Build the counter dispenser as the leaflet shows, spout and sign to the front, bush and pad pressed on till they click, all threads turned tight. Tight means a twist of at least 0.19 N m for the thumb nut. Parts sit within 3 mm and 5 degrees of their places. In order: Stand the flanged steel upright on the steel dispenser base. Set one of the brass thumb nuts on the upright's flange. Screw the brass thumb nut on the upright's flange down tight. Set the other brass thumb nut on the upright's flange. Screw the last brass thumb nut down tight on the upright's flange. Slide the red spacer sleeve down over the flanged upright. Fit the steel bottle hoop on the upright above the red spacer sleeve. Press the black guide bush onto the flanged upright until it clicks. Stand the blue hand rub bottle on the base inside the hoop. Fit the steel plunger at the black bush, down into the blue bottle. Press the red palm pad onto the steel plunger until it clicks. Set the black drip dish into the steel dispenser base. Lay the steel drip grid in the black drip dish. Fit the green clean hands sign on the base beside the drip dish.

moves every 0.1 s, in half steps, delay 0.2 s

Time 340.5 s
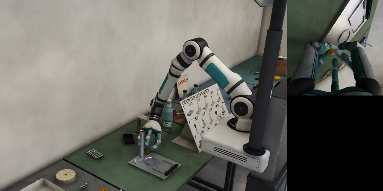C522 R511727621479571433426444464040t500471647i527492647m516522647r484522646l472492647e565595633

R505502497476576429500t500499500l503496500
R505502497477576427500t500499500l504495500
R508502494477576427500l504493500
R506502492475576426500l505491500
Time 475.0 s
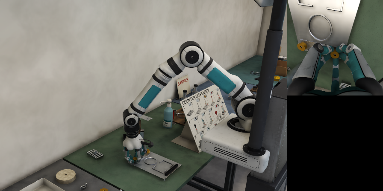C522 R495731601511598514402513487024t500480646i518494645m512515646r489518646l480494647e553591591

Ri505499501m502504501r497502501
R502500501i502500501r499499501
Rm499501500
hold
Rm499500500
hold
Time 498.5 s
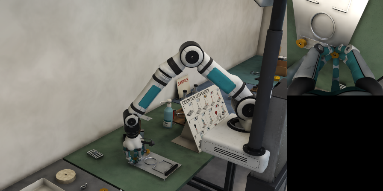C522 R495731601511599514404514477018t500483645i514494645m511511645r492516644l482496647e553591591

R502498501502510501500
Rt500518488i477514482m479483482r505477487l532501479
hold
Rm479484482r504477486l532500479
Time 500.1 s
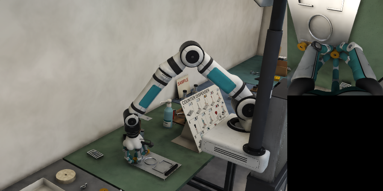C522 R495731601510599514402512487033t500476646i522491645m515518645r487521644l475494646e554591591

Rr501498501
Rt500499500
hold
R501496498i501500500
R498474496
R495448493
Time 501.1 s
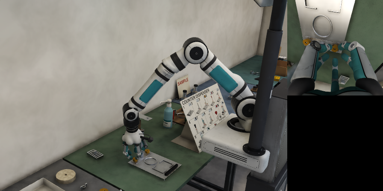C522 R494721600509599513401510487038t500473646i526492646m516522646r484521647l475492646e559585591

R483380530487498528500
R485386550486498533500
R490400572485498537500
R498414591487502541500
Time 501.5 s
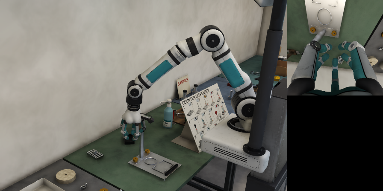C522 R490695602493600506401494486038t500473646i526492646m516522646r484521647l475492646e576572593

R506432606488510540500
R516450614489522535500
R526466620483542530500
R534476620475558524500
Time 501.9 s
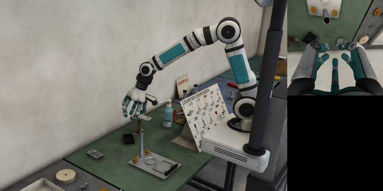C522 R488675620465594497407465490038t500473646i526492646m516522646r484521647l475492646e594564598

R541486621473564517500
R545496619474562513500
R549502617481552508500
R554506614489540501500
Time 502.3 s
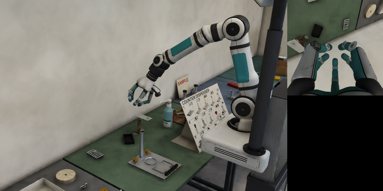C522 R494669646448585500419450531038t500473646i526492646m516522646r484521647l475492646e601563602

R558510612501524496500
R560514611510512490500
R564518609511506486500
R566522606510504482500
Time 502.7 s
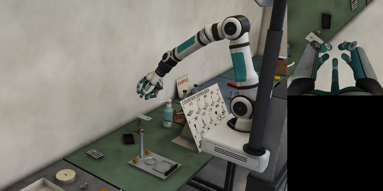C522 R505670671447584508434452558038t500473646i526492646m516522646r484521647l475492646e602563607

R569526602508502478500
R570530601505502475500
R571534599500502474500
R571540597497502472500
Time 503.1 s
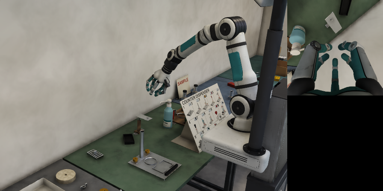C522 R519674694458589515430457557038t500473646i526492646m516522646r484521647l475492646e600566616

R572546592494500472500
R573554588491500470500
R571566581488500470500
R563578572487502471500
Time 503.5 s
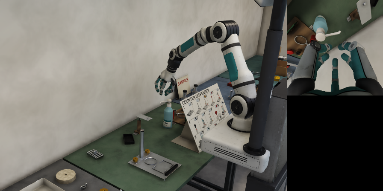C522 R535683715476596513424473559038t500473646i526492646m516522646r484521647l475492646e596573631

R549588553486500476500
R532590534490500481500
R516574515493500489500
R506552502
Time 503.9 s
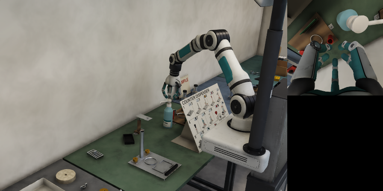C522 R549699730496600503420495560038t500473646i526492646m516522646r484521647l475492646e592588648

R501526498
hold
hold
hold
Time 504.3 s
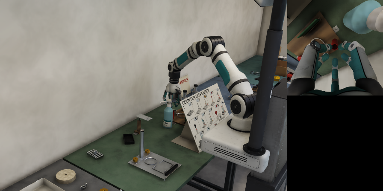C522 R551711732500600500420501560038t500473646i526492646m516522646r484521647l475492646e590596654

hold
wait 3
R501518498
R501534498
R503544500
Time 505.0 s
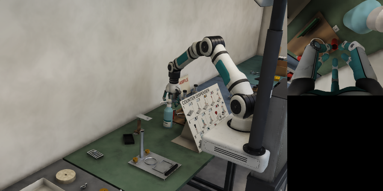C522 R551711732500600500420500560038t500473646i526492646m516522646r484521647l475492646e590596654

R502542501
R503538500
R501528498
R501516498
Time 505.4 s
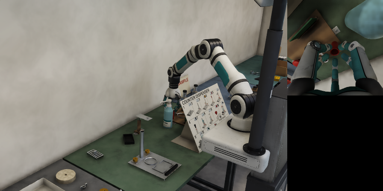C522 R551720732500600500420501560038t500473646i526492646m516522646r484521647l475492646e588600656

hold
hold
hold
Rt500503500i497501500m498498500r502497500l503500500
Rt500504500i496501500m497496500r503496500l504501500
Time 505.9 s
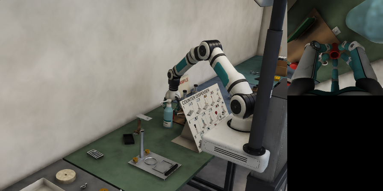C522 R551723732500600500420500560038t500473646i526492646m516522646r484521647l475492646e588602658

Rt500504500i496501500r503496500l504501500
Rt500504500i496501500m497496500r503496500l504501500
Rt500504500i496501500m497496500r503496500l504501500
Rt500502500i496502500m497496500r502498500l504501500
Rt500499500i495502500m500499500r500500499l500501500
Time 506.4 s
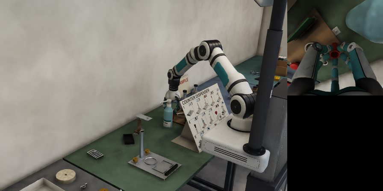C522 R551723732500600500420500560028t500478646i522493646m513518647r487518647l479493646e588602658

Rt500503499i497501499m498497498r503496498l503501499
Rt500508496i491503495m493491494r507490494l510503495
Rt500511495i488504492m491488492r509487492l514504492
Ri488504493m492489493
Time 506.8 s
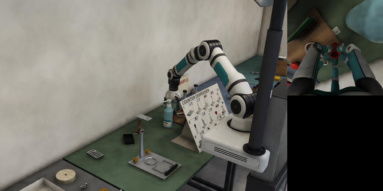C522 R551722732500600500420500560026t500479647i519494647m512516647r488517647l480494647e588601658

hold
Rt500509496l513504494
hold
hold
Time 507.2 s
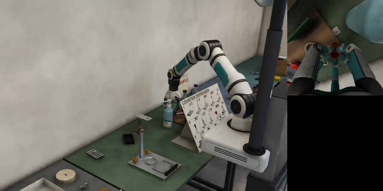C522 R551723732500600500420500560023t500480646i518494646m512515646r489516646l481494646e588602658

R501474498
R498444499
R487414494
R472398490
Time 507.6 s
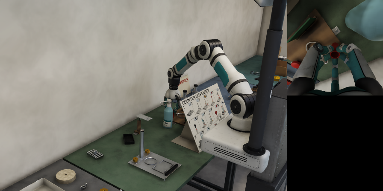C522 R551719733500600500420500560023t500480646i518494646m512515646r489516646l481494647e588601657

R452394479502496501500
R437402464502490501500t500510495i489505494m491490493r509488492l514504492
R427414443500482503500t500509495i490504494m492490494r509488493l513503493
R426424429502476504500t500510495i489505494m491490493l514504492
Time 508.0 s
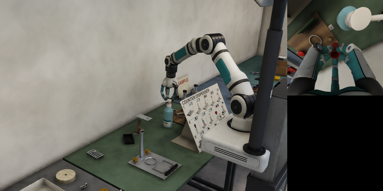C522 R544698729500600501419499559023t500480646i518494646m512515646r489516646l481494647e589592650

R430438415502472504500
R436450404502470504500t500509496i489504495m492490494l513503494
R441462395502472504500t500510495i488504494m491489493r510487492l514503493
R446468389502472504500i487504493r510487491l514504492
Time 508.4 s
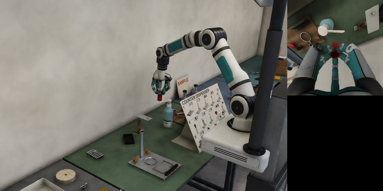C522 R528682713497600502410496543023t500480646i518494646m512515646r489516647l481494646e586583638

R455474384502472504500t500511495m490488492r510486491l515504492
R461480380502472504500t500512494i485506492m489487491r511485490l517505491
R465486378502472504500t500513493i484506491m488486490r512484489l518505490
R469490377502474504500
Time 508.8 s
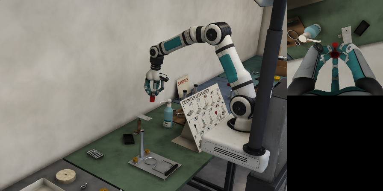C522 R517676689494600504403493523023t500480646i518494646m512515646r489516647l481494646e587574624

R476492375502474504500
R479496374502476504500t500511494i486505492m489488492r511485490l516504491
R482500374503476503500t500513493i485506491m488486490r512484489l518504490
R486502375503476503500
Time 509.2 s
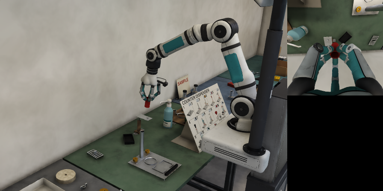C522 R510673663490599504401490503023t500480646i518494646m512515646r489516647l481494646e591567611

R490504373503476503500
R493506373502478501500
R496508378502478501500
R499510391502480504500
